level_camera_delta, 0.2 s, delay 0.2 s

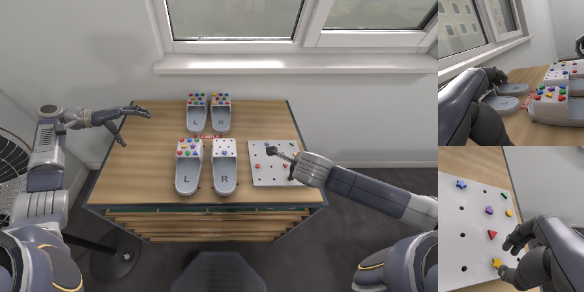R 262 549 305, 1 100 1, 57 -1 82, 22, tips 15 28 124, 24 65 126, 6 66 125, -10 41 66, -22 39 59. L -298 466 434, 65 76 -8, -67 52 -52, 96, tips 15 23 117, 21 -116 118, 4 -117 119, -12 -117 115, -28 -114 95. Base. Head 0 52. Camera 622, 0 79 61, 100 0 0

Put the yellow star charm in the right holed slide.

R500505500500500500500t500500500i500499500m500500500r500500499l500500499 L500500500500500500499t500500500i500499499m500500500r500500500l500500500 B500500500
